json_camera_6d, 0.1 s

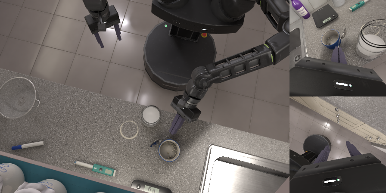R -140 -228 880, 7 37 93, -90 42 -10, 66. L 120 141 906, -32 79 52, -58 -60 55, 2. Camera 968, 0 -22 -98
{"right": {"position": [-0.140, -0.228, 0.880], "rotation": [0.426, 0.827, -0.366, -0.902, 0.420, -0.100], "gripper": 0.066}, "left": {"position": [0.120, 0.141, 0.906], "rotation": [-0.749, 0.125, -0.651, -0.580, -0.598, 0.553], "gripper": 0.002}}

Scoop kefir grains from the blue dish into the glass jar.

{"right": {"position": [-0.141, -0.228, 0.881], "rotation": [0.426, 0.828, -0.366, -0.902, 0.420, -0.100], "gripper": 0.066}, "left": {"position": [0.124, 0.147, 0.915], "rotation": [-0.749, 0.126, -0.650, -0.580, -0.598, 0.553], "gripper": 0.000}}
